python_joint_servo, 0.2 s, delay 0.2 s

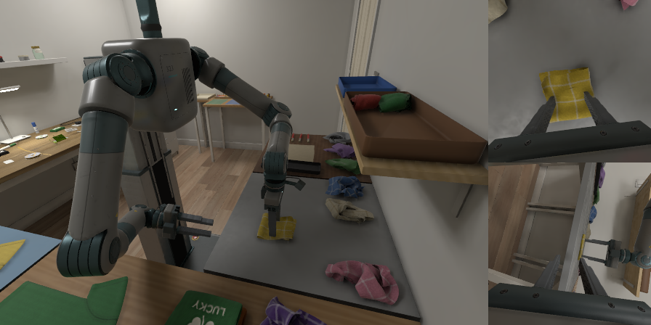R joints 15 43 -121 113 -80 -94 -157, 249 -179 764, 93 25 -26, 25 7 97, 47. L joints 59 0 -94 85 -121 84 86, 487 -121 775, 0 0 -100, -2 -100 0, 72. Torso joints 793. Camera 591 -769 1377, -27 85 -46, 96 28 -5
right.servo_j([0.262, 0.759, -2.119, 1.980, -1.398, -1.634, -2.738])
right.gripper.move(0.047)
left.servo_j([1.035, 0.008, -1.635, 1.477, -2.104, 1.463, 1.501])
left.gripper.move(0.072)
torso.move(0.793)

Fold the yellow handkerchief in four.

right.servo_j([0.263, 0.759, -2.119, 1.981, -1.398, -1.633, -2.738])
left.servo_j([1.035, 0.010, -1.644, 1.477, -2.105, 1.449, 1.463])
